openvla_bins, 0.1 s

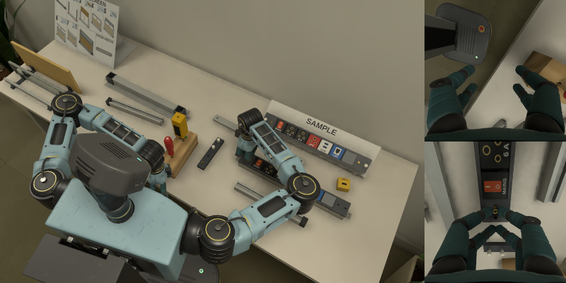R 134 48 1290, 3 54 84, -53 72 -44, 6, tips 19 -11 131, 19 11 131, -19 8 131, -19 -6 131. L -182 158 1206, 3 55 84, 4 -84 55, 66, tips 19 41 131, 19 -41 131, -19 -41 131, -19 41 131. Base. Camera 1902, -3 -54 -84

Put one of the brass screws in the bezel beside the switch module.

128 128 129 128 128 128 0 128 128 128 128 128 128 128 128 128 128 128 128 128 128 128 128 128 128 152 128 128 128 128 128 128 128 128 128 128 128 128 128 128 128
